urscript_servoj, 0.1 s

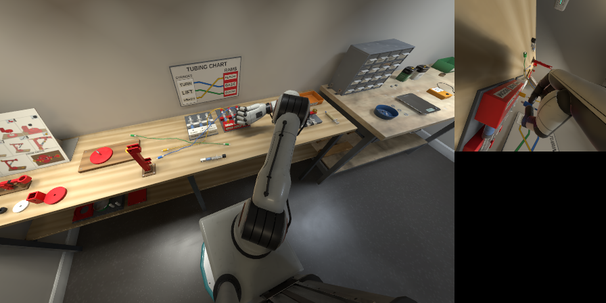R joints 41 59 68 24 121 107, 697 -205 946, 81 51 -30, -53 85 0, 0, tips 26 52 154, 26 79 157, 9 64 89, -14 61 79, -31 59 72. Torso joints 532. Base. Camera 10 127 1589, 55 -22 -81, -37 -93 0
servoj([0.7209, 1.0344, 1.1937, 0.4173, 2.1138, 1.8673])
rq_move(255)
set_thumb([0.026, 0.052, 0.154])
set_index([0.026, 0.079, 0.157])
set_middle([0.009, 0.064, 0.089])
set_ring([-0.014, 0.061, 0.079])
set_little([-0.031, 0.059, 0.072])
set_torso([0.532])
set_base([0.000, 0.000, 0.0000])

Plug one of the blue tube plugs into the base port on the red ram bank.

servoj([0.7211, 1.0347, 1.1933, 0.4160, 2.1146, 1.8674])
set_thumb([0.027, 0.058, 0.152])
set_index([0.027, 0.073, 0.154])
set_ring([-0.014, 0.062, 0.079])
set_little([-0.030, 0.059, 0.072])
set_base([0.000, 0.000, 0.0002])
